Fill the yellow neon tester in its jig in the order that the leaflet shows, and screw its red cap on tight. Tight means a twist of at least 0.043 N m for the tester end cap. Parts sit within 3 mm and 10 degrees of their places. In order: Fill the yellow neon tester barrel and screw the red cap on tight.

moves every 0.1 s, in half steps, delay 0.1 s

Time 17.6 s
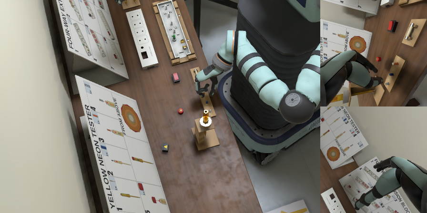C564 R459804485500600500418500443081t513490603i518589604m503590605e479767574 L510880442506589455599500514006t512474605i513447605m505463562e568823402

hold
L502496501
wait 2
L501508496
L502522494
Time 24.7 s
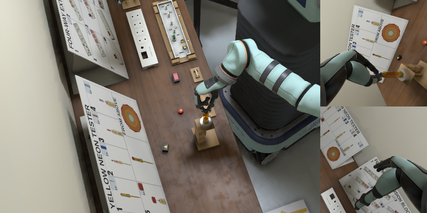C564 R459804485500600500418500443081t513490603i518589604m503590605e479767574 L508845412501590457599506514000t513468604i513452605m505463560e590803390

hold
hold
hold
Lt500499500i500501500
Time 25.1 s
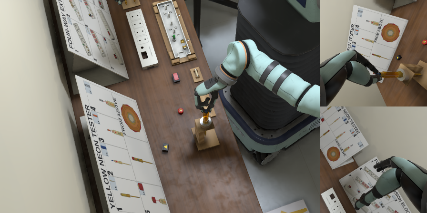C564 R459804485500600500418500443081t513490603i518589604m503590605e479767574 L508845412501590457599506514000t513468604i513452605m505463560e590803390

Lt500499500i500501500
Lt500501500i500499500
Lt500502500i500498500
Lt500503500i500497500
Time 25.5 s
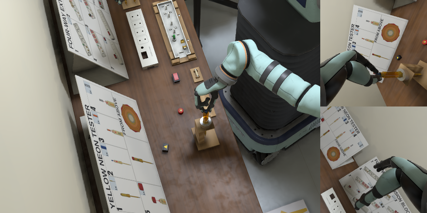C564 R459804485500600500418500443081t513490603i518589604m503590605e479767574 L508845412501590457599506514000t512469604i513451605m505463560e590803390

Lt500503500i499497500
Lt500504500m500500501
hold
Li500499500m500500502
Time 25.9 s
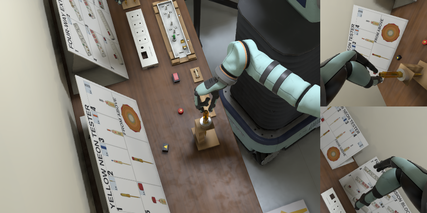C564 R459804485500600500418500443081t513490603i518589604m503590605e479767574 L508845412501590457599506514004t512472604i513448605m505463561e590803390

Li500499500
L501492502
L502484509
L502482521
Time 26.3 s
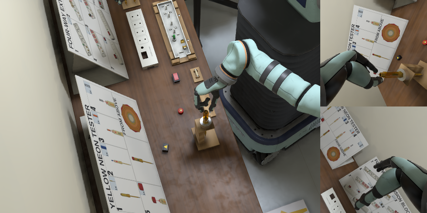C564 R459804485500600500418500443081t513490603i518589604m503590605e479767574 L508844412501590457599506515006t512474604i513448605m505463562e590803390

L501486542
L501494563
L500502581501500498500
L499520585499500496500
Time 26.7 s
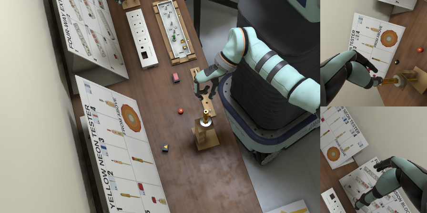C564 R459804485500600500418500443081t513490603i518589604m503590605e479767574 L508843423501590457599506515006t512474604i513447605m505463562e585801391

L500546581
L501568571499500496500
L501582554499500496500
L502590544499502496500
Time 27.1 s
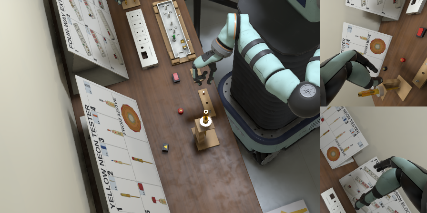C564 R459804486500600500418500443081t513490603i518589604m503590605e479767574 L507855439504590456599503515006t512474604i513447605m505463562e570805398

L503592540
L502590536499500498500
L502586530e482556528
L503574519
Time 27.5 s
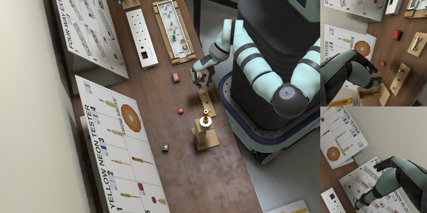C564 R459804485500600500418500443081t513490603i518589604m503590605e479767574 L507875447507589455599500514006t512474604i513447605m505463562e563819405

L503558511
L503542505
L502528501
L502516499
